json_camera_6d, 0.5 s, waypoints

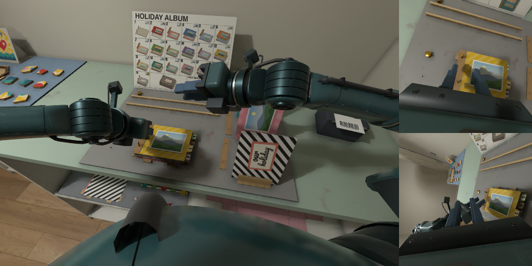R -34 -92 396, -82 -9 57, 53 29 80, 21. L -168 -8 516, 11 8 99, 98 14 -12, 37. Base. Head -14 49. Camera 470, 0 -66 -75
{"right": {"position": [-0.034, -0.092, 0.396], "rotation": [0.237, -0.953, 0.191, 0.528, 0.291, 0.798], "gripper": 0.021}, "left": {"position": [-0.168, -0.008, 0.516], "rotation": [0.146, -0.988, 0.059, 0.983, 0.138, -0.117], "gripper": 0.037}, "base": [0.000, 0.000, 0.000], "head": [-0.248, 0.849]}

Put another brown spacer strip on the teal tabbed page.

{"right": {"position": [0.116, -0.166, 0.438], "rotation": [-0.279, -0.960, 0.025, 0.495, -0.122, 0.860], "gripper": 0.021}, "left": {"position": [0.001, -0.003, 0.524], "rotation": [0.192, -0.830, 0.523, 0.981, 0.150, -0.122], "gripper": 0.037}, "base": [0.000, 0.000, 0.000], "head": [-0.246, 0.847]}
